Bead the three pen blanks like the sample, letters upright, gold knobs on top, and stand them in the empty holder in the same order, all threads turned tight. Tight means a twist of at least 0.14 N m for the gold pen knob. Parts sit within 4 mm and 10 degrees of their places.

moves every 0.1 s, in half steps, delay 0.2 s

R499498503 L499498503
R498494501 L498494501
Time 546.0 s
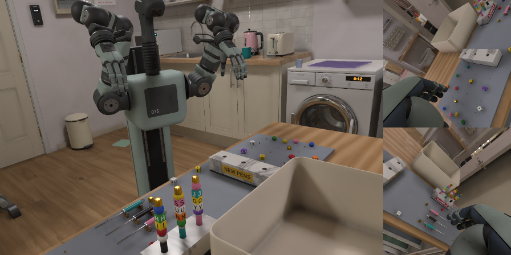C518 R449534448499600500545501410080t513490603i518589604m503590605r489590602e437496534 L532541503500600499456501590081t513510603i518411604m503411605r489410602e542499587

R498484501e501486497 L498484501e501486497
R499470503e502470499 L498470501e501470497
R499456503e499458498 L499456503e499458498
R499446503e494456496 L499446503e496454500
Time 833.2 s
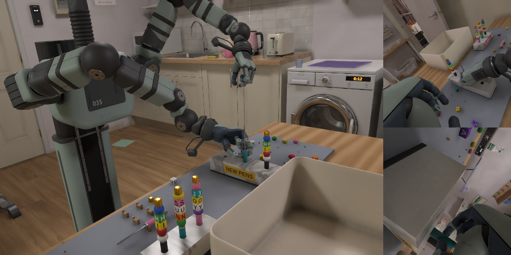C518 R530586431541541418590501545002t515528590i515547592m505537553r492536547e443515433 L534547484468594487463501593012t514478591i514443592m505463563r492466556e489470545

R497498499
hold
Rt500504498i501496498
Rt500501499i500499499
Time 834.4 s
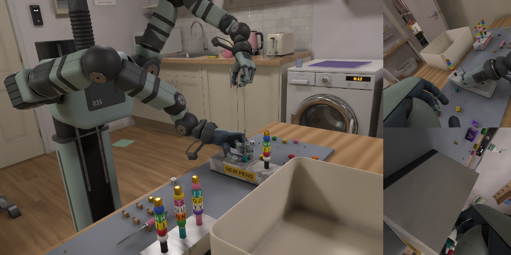C518 R530587431541540418589500545007t515524590i515550592m505537553r492536547e444516434 L534547484468594487463501593012t514478591i514443592m505463563r492466556e489470545

Rt500501500m500500505r500499505
Rt500501500m500500504r500500504
Rm500500504
Rm500500502r500500502
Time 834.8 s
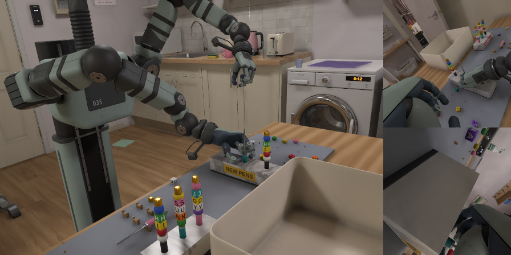C518 R530587431541540418589500545014t514520591i514557592m505537559r492534553e444516434 L534547484468594487463501593012t514478591i514443592m505463563r492466556e489470545

hold
hold
R485488520 L512520506500484500500t500502500i500498500
R473476535503502501500 L528544513498466501500
R449466518516506501500 L543566519496450502500t500502500
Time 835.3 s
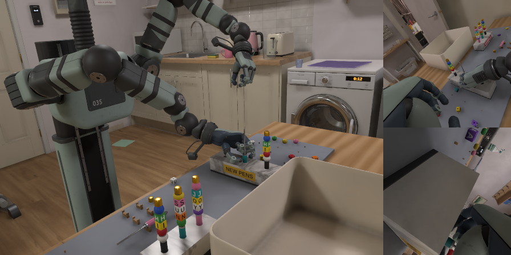C518 R530587431541540418589500545013t514521590i514557592m505537562r492534555e444516434 L534547484468594487463501593012t514478591i514443592m505463563r492466556e489470545

R426458485531514500500 L551578522496440502500
R408452456545518501500 L552582521496436502500
R400450439550520503500e404462402 L551582522496434502500
R398450436553522503500e387470404 L552582524496434502500
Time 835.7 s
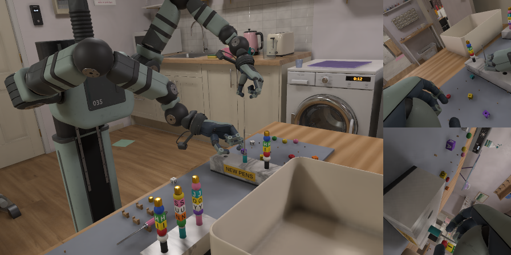C518 R521581434537550421592496540014t514521590i514557592m505537562r492534555e439511427 L543560487473593475434501576015t514480590i514441592m505463563r492466556e494473544

R398452436553522503500 L553582523498434501500
R398452436553522503500 L555584522496434502500
R397454434551520504500 L552578520496438502500
R397454434553520503500e355506452 L539562517498450501500
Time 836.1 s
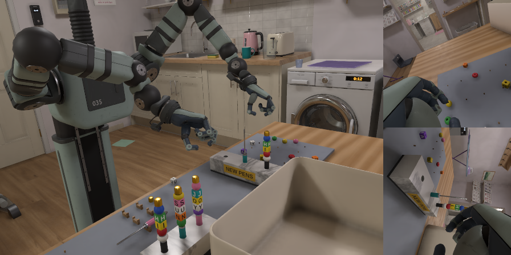C518 R499572422525577441597486522014t514521590i514557592m505537562r492534555e415504407 L556578492486592462407501536016t514480590i514441592m505463563r492466556e502480539

R396454432553522503500e354520464 L528544511497464499500
R397454434553522503500e363526479 L513520505499482498500
R397454434553520503500e374530492 L502506504500494500500
R397454434553520503500e388532503 L498498501
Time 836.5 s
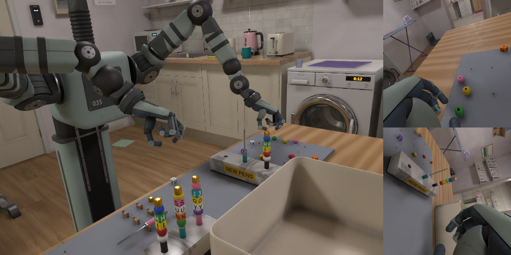C518 R478563408515594470599485501014t514521590i514557592m505537562r492534555e384504397 L565592495500591457400500500016t514480590i514441592m505463563r492466556e509488532

R399458433551520504500
R403460438548520503500
R410462443546520502500
R430472456535514503500
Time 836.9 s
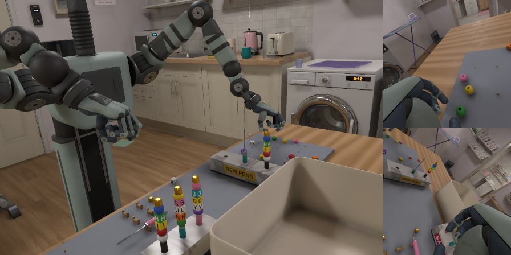C518 R456554395511599506598491481014t514521590i514557592m505537562r492534555e359511397 L566593495501590457400500498016t514480590i514441592m505463563r492466556e510489531

R453480472524508504500
R478490486512504503500
hold
hold
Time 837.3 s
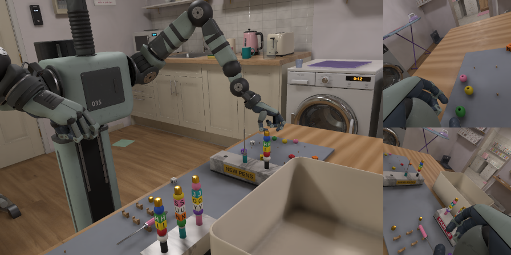C518 R441547386511594531595499469014t514521590i514557592m505537562r492534555e350514399 L566593495501591458400500498016t514480590i514441592m505463563r492466556e510489531

hold
hold
hold
hold
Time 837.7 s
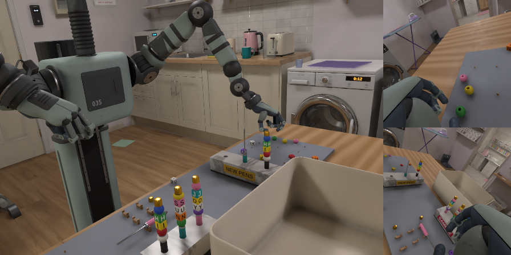C518 R441547385511594533595500469014t514521590i514557592m505537562r492534555e350514399 L566593495501591458400500498016t514480590i514441592m505463563r492466556e510489531

R502500504
hold
R499498503
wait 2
L504514489
L510528480
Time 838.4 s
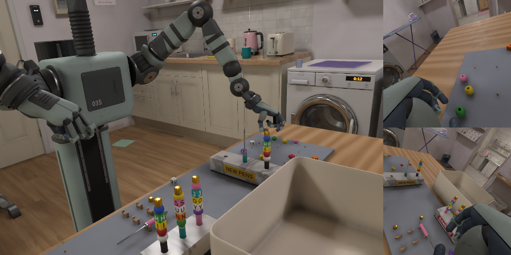C518 R441547385510594533595500469014t514521590i514557592m505537562r492534555e350514399 L566593495501591458400500498016t514480590i514441592m505463563r492466556e510489531

L508532485
L504526494
L500514500
hold
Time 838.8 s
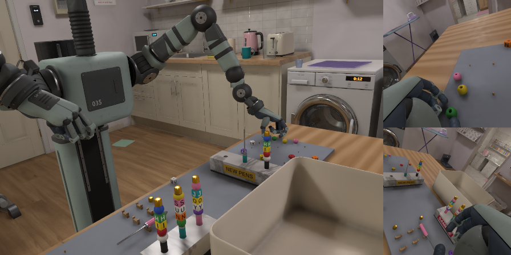C518 R441547385511594533595500469014t514521590i514557592m505537562r492534555e350514399 L567599492501591458400500498016t514480590i514441592m505463563r492466556e512493528

hold
L498500501t500498500i500502500
Lt500495500i500505500
hold
Lt501496500i501505500
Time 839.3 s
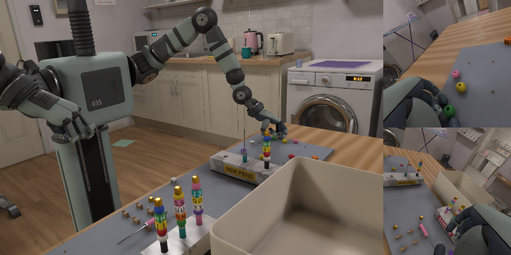C518 R441547385511594533595500469014t514521590i514557592m505537562r492534555e350514399 L567600492501591458400500498015t514480590i514441592m505463563r492466556e513495528

Li501505500
Li501505500
Lt500498500i500505500
Lt500500499i500501499m500500499r500500499
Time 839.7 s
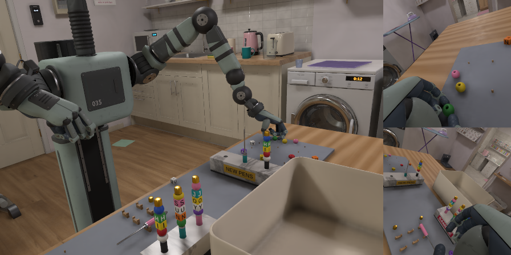C518 R441547385511594533595500469014t514521590i514557592m505537562r492534555e350514399 L567600492501591458400500498008t515475591i515447592m505463563r492466556e513495528

Lt500498498i500502498m500500497r500500497
hold
Lt500496499i500504499m500500497
Lm500500497r500500498
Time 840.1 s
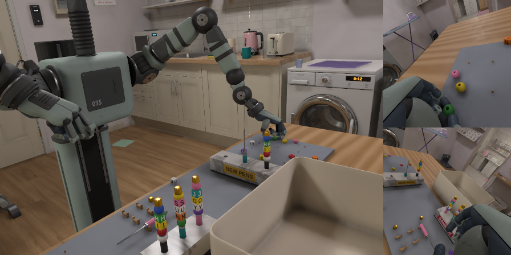C518 R441547385511594533595500469014t514521590i514557592m505537562r492534555e350514399 L567600492501591458400500498007t515476590i515449591m505463562r492466555e513495528

Li501504499r500500498
Lt501496499m500500497r500500498
Li501504498r500500498
Lm500500497r500500498
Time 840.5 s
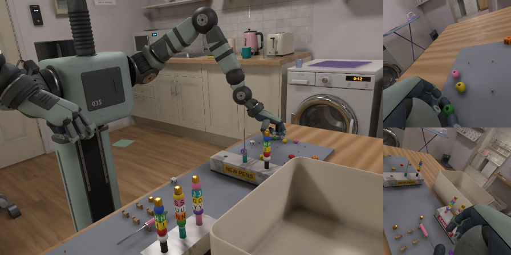C518 R441547385511594533595500469014t514521590i514557592m505537562r492534555e350514399 L567600492501591458400500498006t514475590i515450591m505463558r492466552e513495528

L499496503
L499488503
L498478501t500495498i500504499m500499499r500499499
L492462493
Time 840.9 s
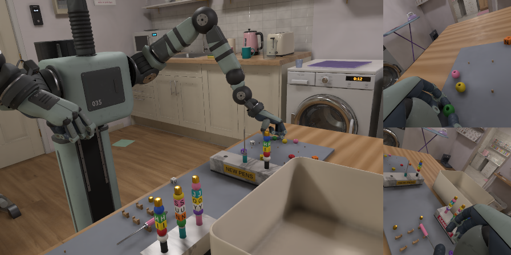C518 R441547385511594533595500469014t514521590i514557592m505537562r492534555e350514399 L567600492501591458400500498006t515475591i516450591m505463555r492466550e513495528

L482448477
L464446448501500502500
L447448423500500504500
L437450411500500504500
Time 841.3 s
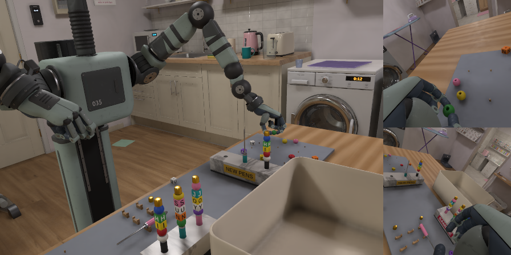C518 R441547385510594533595500469014t514521590i514557592m505537562r492534555e350514399 L566592490501590457400500498006t515475590i515450592m505462554r492465549e509489528

L436452409500500504500
L437452411500498504500
L437450411501500506500
L438452412
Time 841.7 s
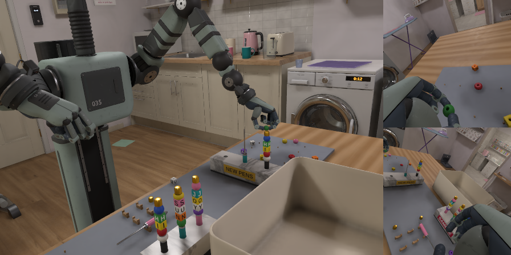C518 R441547385511594533595500469014t514521590i514557592m505537562r492534555e350514399 L554582471498590457400497498006t515475590i515450592m505462554r492465549e498481518

L438452412500500504500
L440452411500500504500
L442454417500500504500
L454464436
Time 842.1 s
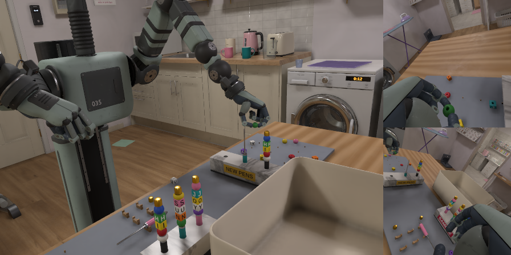C518 R441547385511594533595500469014t514521590i514557592m505537562r492534555e350514399 L540572452495590458400493497006t515475590i515450592m505462554r492465549e485476508

L468476457499500503500
L486488480
hold
L501498502
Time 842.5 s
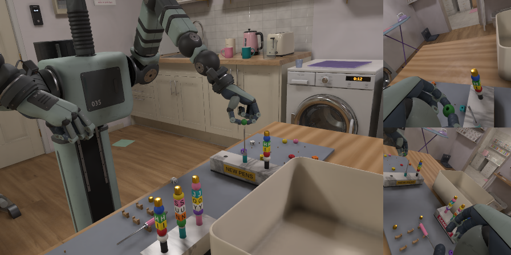C518 R441547385511594533595500469014t514521590i514557592m505537562r492534555e350514399 L530564437493590458400491497006t515475590i515450592m505462554r492465549e476475503

hold
L498500501
L498500487
L499502474
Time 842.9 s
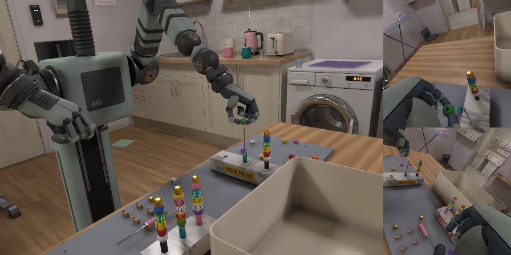C518 R441547385511594533595500469014t514521590i514557592m505537562r492534555e350514399 L530564436492590458400490497006t515475590i515450592m505462554r492465549e476476503

L499506476501500502500
L500510487
L499514498
L499516503
